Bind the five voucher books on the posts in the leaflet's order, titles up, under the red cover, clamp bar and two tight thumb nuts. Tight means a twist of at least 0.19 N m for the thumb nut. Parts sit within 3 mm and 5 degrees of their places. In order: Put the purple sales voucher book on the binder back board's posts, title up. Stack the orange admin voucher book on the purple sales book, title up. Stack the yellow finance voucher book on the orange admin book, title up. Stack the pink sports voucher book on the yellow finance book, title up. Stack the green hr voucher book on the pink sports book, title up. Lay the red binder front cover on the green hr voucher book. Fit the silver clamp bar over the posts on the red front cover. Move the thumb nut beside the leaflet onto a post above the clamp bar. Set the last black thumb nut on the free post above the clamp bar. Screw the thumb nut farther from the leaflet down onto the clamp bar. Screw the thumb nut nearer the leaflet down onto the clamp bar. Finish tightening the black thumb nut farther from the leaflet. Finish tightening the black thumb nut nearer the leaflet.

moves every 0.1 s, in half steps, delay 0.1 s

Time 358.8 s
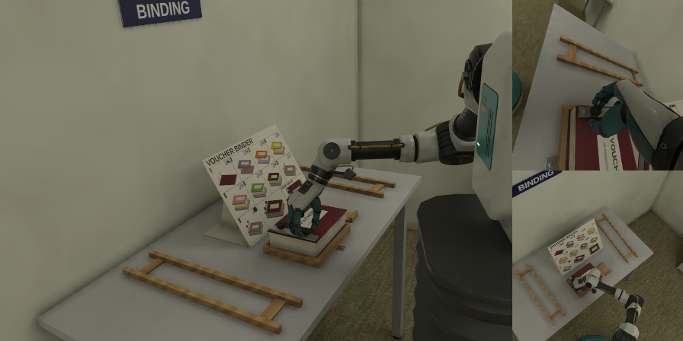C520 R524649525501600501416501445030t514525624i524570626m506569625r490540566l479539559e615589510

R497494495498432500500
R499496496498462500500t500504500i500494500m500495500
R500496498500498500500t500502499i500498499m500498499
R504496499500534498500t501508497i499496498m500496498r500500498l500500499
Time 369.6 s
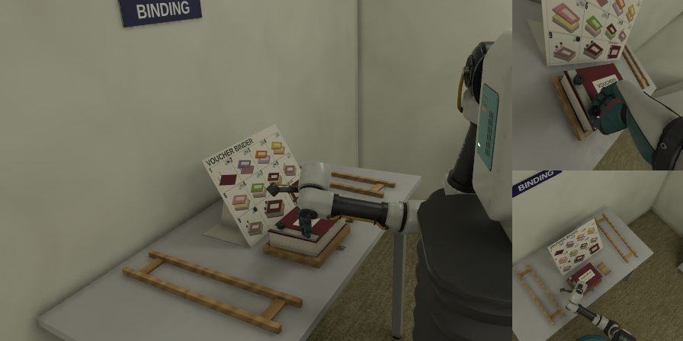C520 R524649523500600499508501600017t514532624i524565625m506562625r490543556l478542551e595615468

R496494499502572499500t501499500i500502500m500502500
R498494500500514498500t501497500i500504500m500504500
R499496498500456500500t502496500i500505500m500504500
R502496499500412500500i500503500
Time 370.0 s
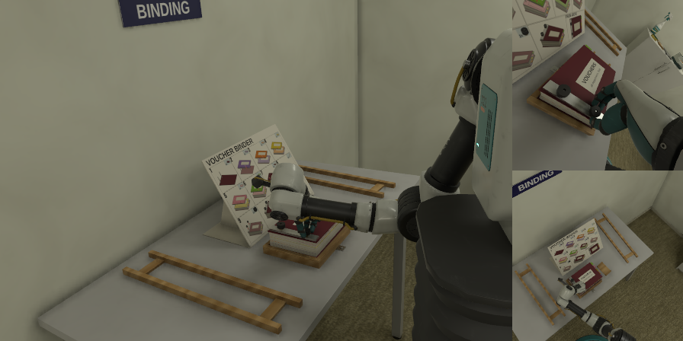C520 R523649523501600500552500585021t514529624i524567625m506565625r490543556l478542551e582613467

R505496497500392500500i500499500
R505496497500384500500t500498500i500499500m501502500r500499502l500499501
R502496499500382500500t500498500r500498506l501498505
R500496500500382500500i500501500r500499505l500499504
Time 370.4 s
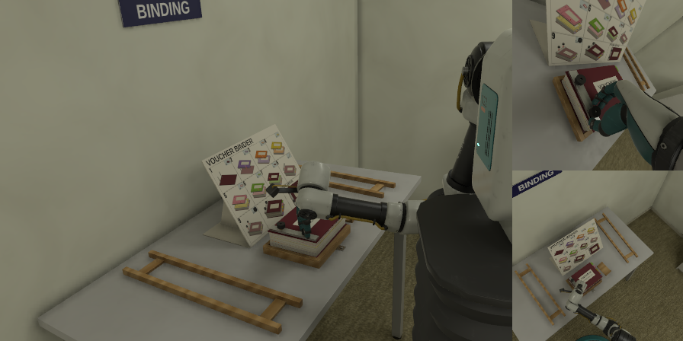C520 R524649524501600500485500599027t515526624i524568625m506568625r490542556l478541551e601615470

R500496500500382502500m500501500r500499503l501498504
R500496498498388501500t500499500r500500502l501498503
R500496498498392501500r500500502l501499503
R499496498498402501500r500500502
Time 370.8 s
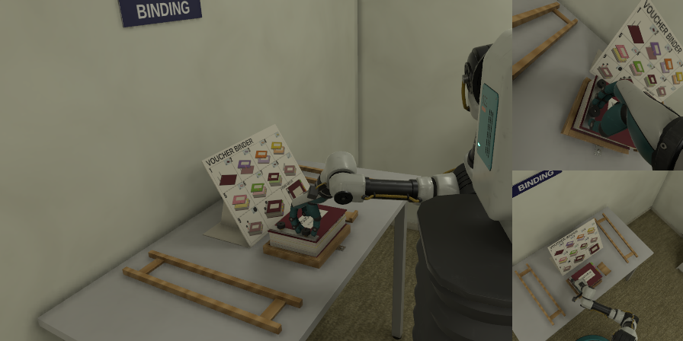C520 R524649524501600501417500556029t515525624i524569625m506569625r490541562l479539556e621606489

R498496500498414500500r500500502
R498498500498418500500r500500502l500500501
R498498501498420500500r500500502l500500501
R498496501498420500500
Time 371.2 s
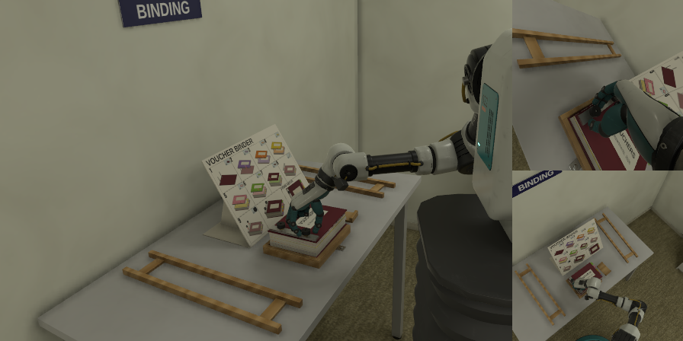C520 R524649524501600502400501494030t514525624i524569625m506569625r490541564l479539558e624591506

R498494501498418500500
R498496500498412500500
R496496499496408499500t501502500i500499500m500498500
R497494497496418499500t501504500i500496500m500495500
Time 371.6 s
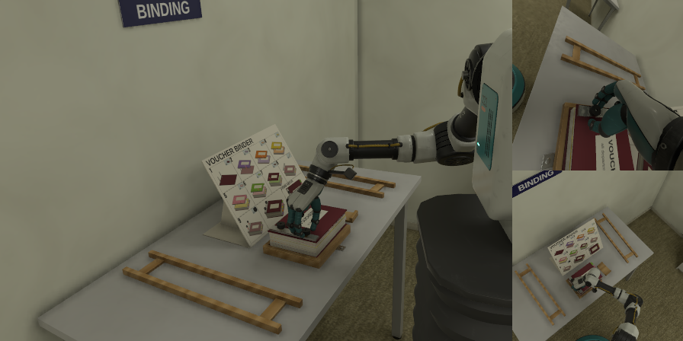C520 R524649525500600502420502439030t514525624i524569625m506569625r490541566l479539559e614589510

R497494495498440500500
R499496496499466498500t500504500i500496500m500495500
Rt500499500i500501500m500499500
Rt500509498i499496499m500496498r500500499l500501499
